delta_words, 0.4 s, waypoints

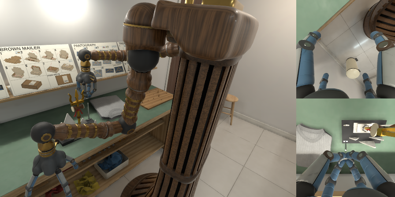R -381 553 1079, 0 100 -1, -100 0 -3, 8, tips 0 -13 178, 12 0 178, -1 15 178, -15 0 178. L -361 724 516, 0 100 0, 56 0 83, 195, tips 0 110 179, 110 0 179, 0 -110 179, -110 0 179. Base. Camera 791, 4 45 89, 100 -10 0

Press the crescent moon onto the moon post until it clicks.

R right 1 down 8 tipaway 0 close 8t498510494i487507492m507486491r514492492 L right 0 tipaway 0 B500500500
